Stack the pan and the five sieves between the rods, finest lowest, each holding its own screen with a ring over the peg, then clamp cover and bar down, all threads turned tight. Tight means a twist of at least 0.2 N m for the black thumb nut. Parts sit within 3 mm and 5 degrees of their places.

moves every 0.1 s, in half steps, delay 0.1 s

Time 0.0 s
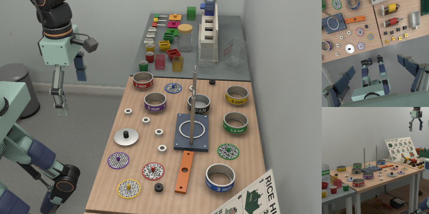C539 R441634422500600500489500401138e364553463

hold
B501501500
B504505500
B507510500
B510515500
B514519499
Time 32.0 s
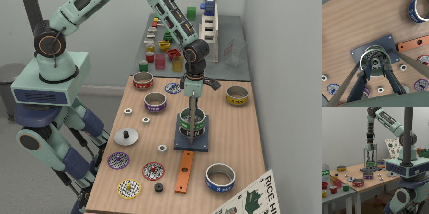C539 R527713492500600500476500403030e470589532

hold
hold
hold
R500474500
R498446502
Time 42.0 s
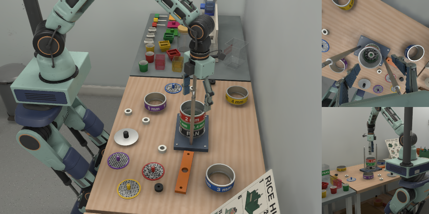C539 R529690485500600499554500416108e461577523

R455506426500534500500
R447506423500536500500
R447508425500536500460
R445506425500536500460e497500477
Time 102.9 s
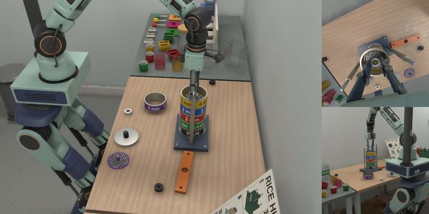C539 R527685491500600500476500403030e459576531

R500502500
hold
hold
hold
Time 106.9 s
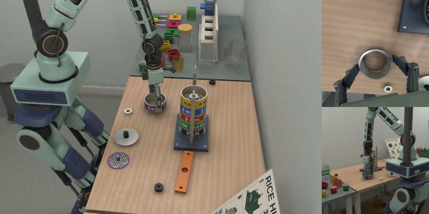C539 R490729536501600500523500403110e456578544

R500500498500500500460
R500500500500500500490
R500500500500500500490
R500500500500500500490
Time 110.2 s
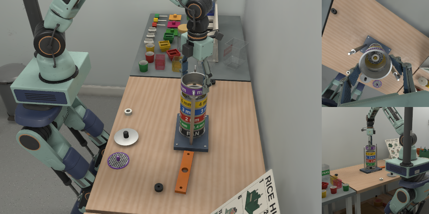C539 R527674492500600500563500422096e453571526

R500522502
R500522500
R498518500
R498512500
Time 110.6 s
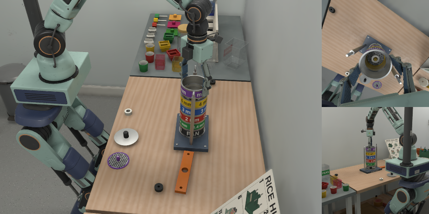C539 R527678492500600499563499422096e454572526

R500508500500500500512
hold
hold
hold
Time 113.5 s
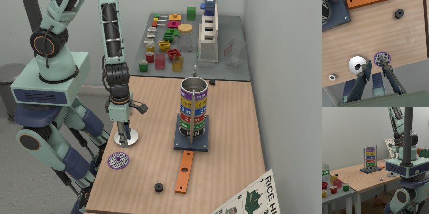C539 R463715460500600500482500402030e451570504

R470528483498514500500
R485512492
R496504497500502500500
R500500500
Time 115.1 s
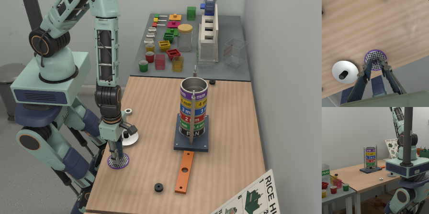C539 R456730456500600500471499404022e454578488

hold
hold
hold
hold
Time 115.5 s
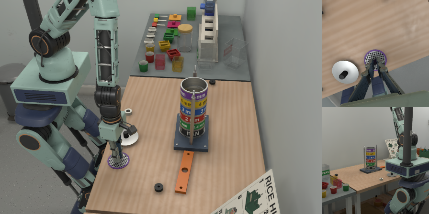C539 R456730456500600500471500404010e454577488

hold
R500476500
R504448501
R511422506500498500500
R521406511e474456593
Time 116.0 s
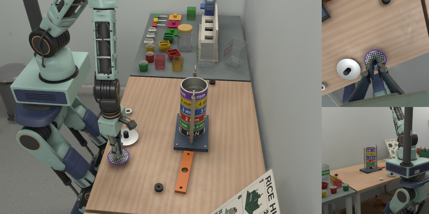C539 R457722456500600500472500404010e452574492

R533404519e468460592
R547406523500498502500
R555416527
R564420530
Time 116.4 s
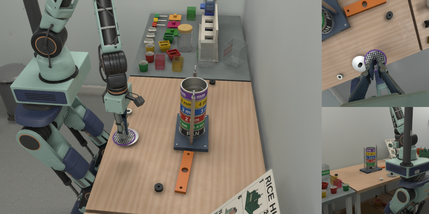C539 R465701460500600499473499404010e444564511

R569426535500498500500
R575428536
R573430536500498500500
R575428536e492498527
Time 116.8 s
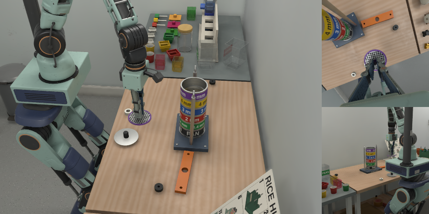C539 R480684468500600499474499403010e436560521

R577430538502498500500e500502526
R579436538e507506521
R583446541500498498500e519512521
R590456544
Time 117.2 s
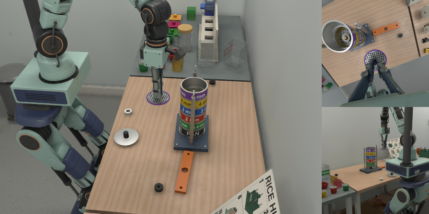C539 R497669476500600499475499403010e436560526

R596472547
R594486545
R587494542
R573500536
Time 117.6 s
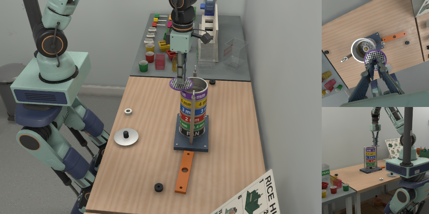C539 R517664487500600499476499403010e445566531

R549508524
R526514512
R511510506
hold
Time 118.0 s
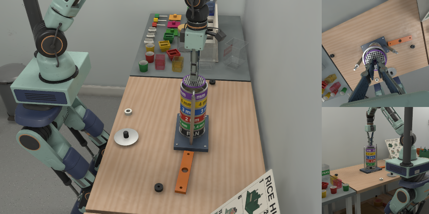C539 R527666492500600499476500403010e453571533

hold
hold
hold
hold
R500516498
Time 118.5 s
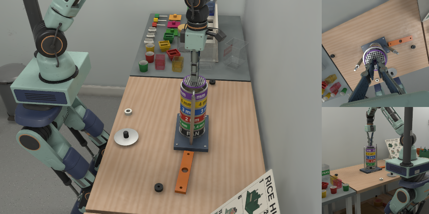C539 R527666492501600500476500403010e453572533

R500532498
R500542500
R500540500
R500536500e515514508
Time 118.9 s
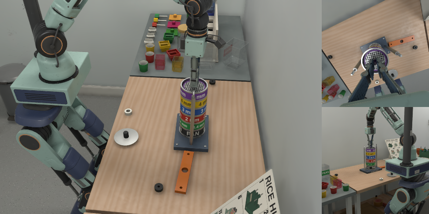C539 R527673491500600500476500403010e455573533

R500526500500500500513
R500512502
hold
hold
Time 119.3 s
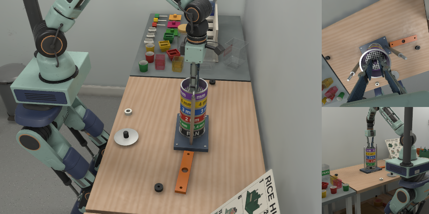C539 R527678491500600500476500403024e457575534

hold
R500500500
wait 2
R500474500
R500446500
R491424503500498500500
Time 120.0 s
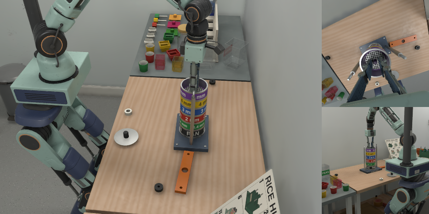C539 R527676491500600499476500403024e456575534

R483422507500498502523
R463452519502496502500
R445494528501492504500
R430534534501492506500
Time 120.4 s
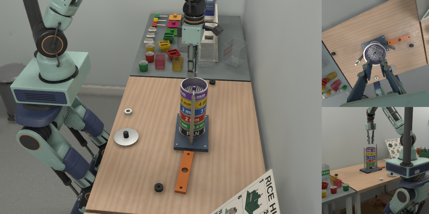C539 R523661493500600500478500403031e448568533

R425560537501492506500e461482516
R425570539501490504500e467486515
R423572541501490506500
R425570537501490506500
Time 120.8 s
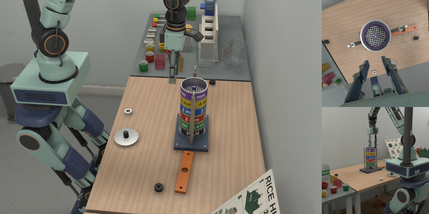C539 R507672501497600500485500401047e438563536

R425572537501490506500
R424572537501492504500
R428570535499492504500
R425570537499490506500
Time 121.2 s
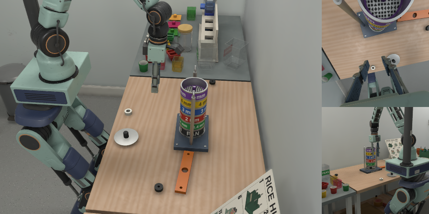C539 R490688509493600500492500400047e434561537

R425572539501490506500
R427570537501492504500e515512519
R428572535501492504500e523518522
R437572531501490504500
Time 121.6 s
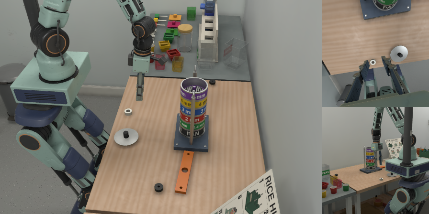C539 R474705518489599500499500400047e436563541

R448568524499492504500
R465556517500494502500
R480542511502496500500
R491522503502498500500
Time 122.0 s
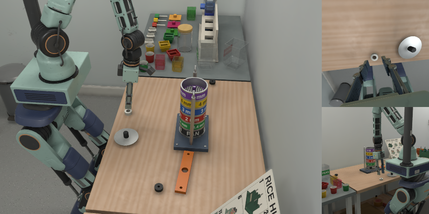C539 R462719523487599498505499400047e444569544

R498506500
hold
hold
hold
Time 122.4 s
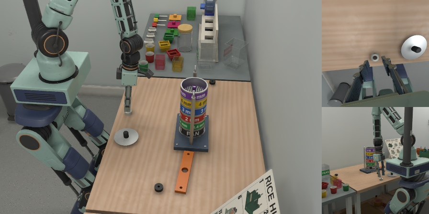C539 R461722524487599499506500400047e447570543

hold
R500518500
R500534500
R500538500
R500530502
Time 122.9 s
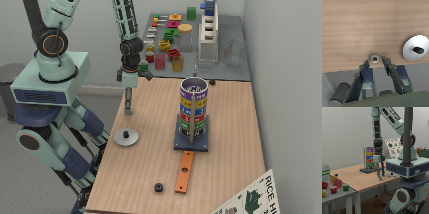C539 R461726524486599499506500400047e451573542

R500516500
hold
R502500500
R500500502500500500460
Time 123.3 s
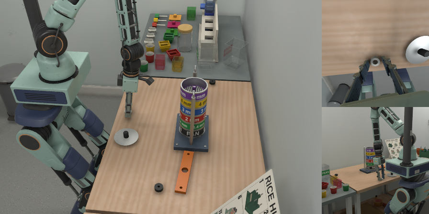C539 R461730524486599499506500400047e455576540

R500500500500500502460
R500500500500500500460
R500500500500500500464
R500500500
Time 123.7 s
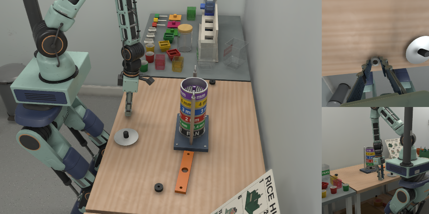C539 R461730524486599499506500400031e455576540

hold
hold
hold
R504478499
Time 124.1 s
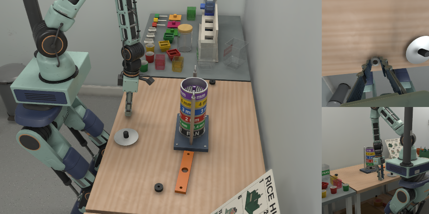C539 R461730524486599499506500400030e455576540

R509454495500504500500
R522432489500508500500
R538420479500510500500
R548416475500512502500e446468506
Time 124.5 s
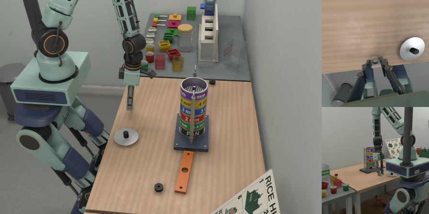C539 R465719522487599500502500400030e447570542

R555416474500512502500e457476502
R557420472498510502500
R557418470498510500500
R557420470500512500500
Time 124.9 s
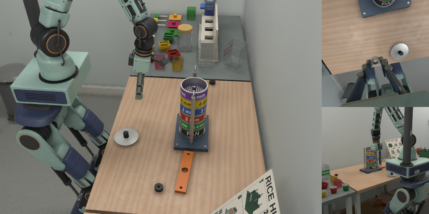C539 R477701516486599501494500400030e437564541

R559418471500512500500
R559418471500512502500
R559420473500512502500e505502497
R561424471498510500500e514506500
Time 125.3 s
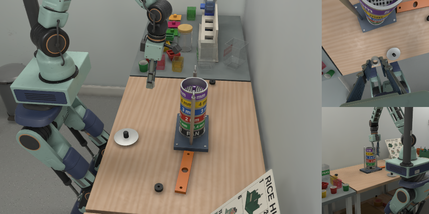C539 R489682510486599502485500401030e434561538

R566428468498510500500e525510498
R575438463500510500500e545522497
R583456460
R590474457500504500500
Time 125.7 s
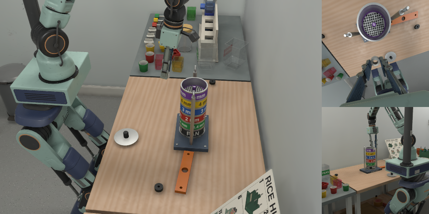C539 R504668503486599503478500403030e439564537

R592486455
R581496458
R568502466
R546510477
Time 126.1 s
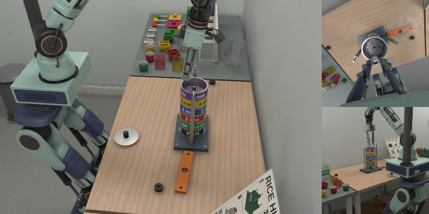C539 R522665494485599503476499403030e456574533

R526514488
R511508496
hold
hold
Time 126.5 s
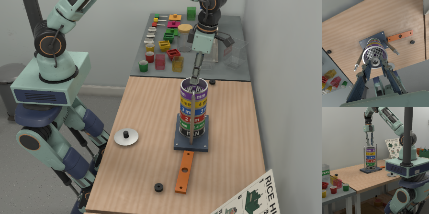C539 R528667492486599503477500403030e462579530

hold
R498516500
R498532500
R500538500e511512508
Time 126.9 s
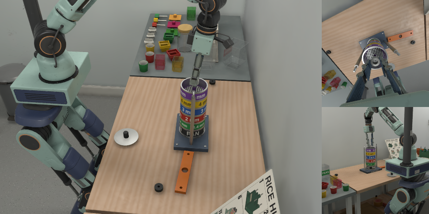C539 R527669492486599503477500403030e462579530

R500538500e511514508
R500530500e507510505
R500522500500500498510
R500512500500500500508
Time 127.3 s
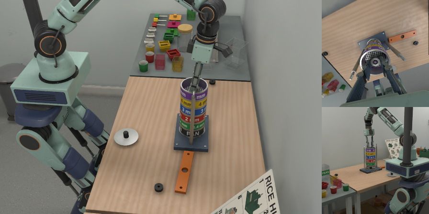C539 R527677491486599503476500403030e464582532

R500504500500500500500
hold
hold
hold
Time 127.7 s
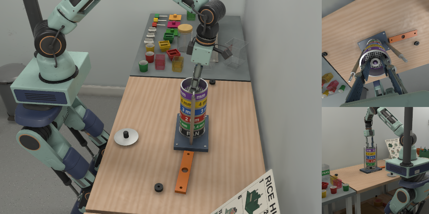C539 R527678491486599503476500403039e465582532

hold
R500476500
R498448500
R492428499
R484422498500502500500
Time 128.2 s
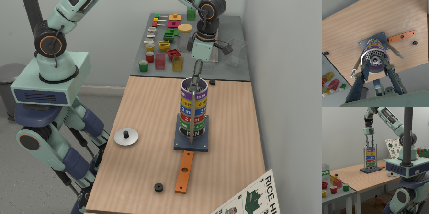C539 R527672491486599503476500403039e463580531

R464448498500504498500
R440484495498504498500e451460513
R426524495498506498500e451464515
R420552494498506498500e454468509
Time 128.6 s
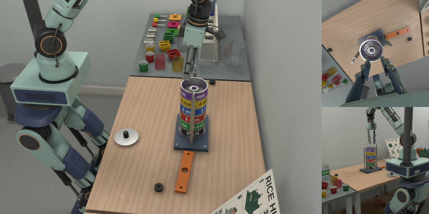C539 R519661491488599503474500403039e454572532

R418562491498506498500e457472505
R416566493498508498500e462476500
R418566493498508498500e466480497
R420566494498506498500e472482496
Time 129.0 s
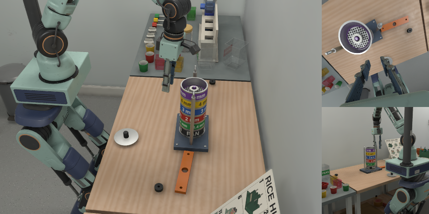C539 R501674489491600503469500405039e444565533

R420564494498506498500e477486492
R418564493498508498500e481490491
R418566493498508498500e490494488
R424566494498506498500e500496484
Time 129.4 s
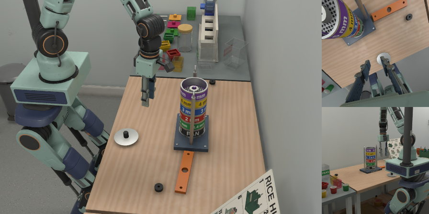C539 R483689487493600502464500407039e438562531

R428572495498506498500e515504480
R434578494498508498500e530512474
R448578496498508498500e544522466
R464576496500506498500e551528459
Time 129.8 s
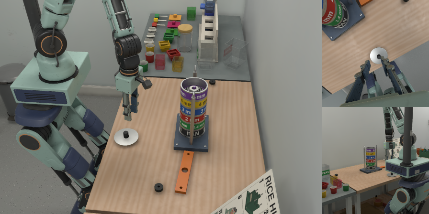C539 R467705486496600501459500409039e441563526

R478564499500504500500e547528459
R490546498500504500500e533522467
R498524500
hold
